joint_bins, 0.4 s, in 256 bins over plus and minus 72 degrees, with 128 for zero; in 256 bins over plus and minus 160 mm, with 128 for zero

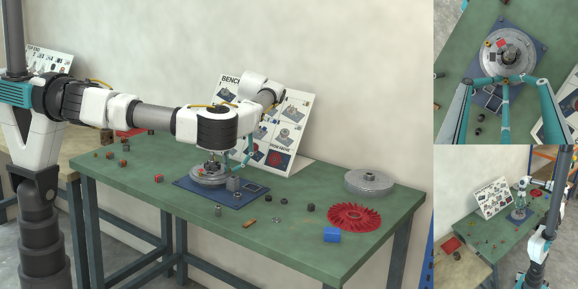R joints 74 85 -71 94 -79 91 -165, 432 -437 66, -7 21 -97, 99 -9 -9, 14, tips 0 -13 200, 12 7 200, -12 7 200. Torso joints 316. Base. Camera -922 -1222 791, 79 49 -38, 53 -85 1

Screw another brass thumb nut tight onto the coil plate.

127 128 129 128 128 128 189 0 128 128 128 126 127 128 129 128 127 128 128 128 128
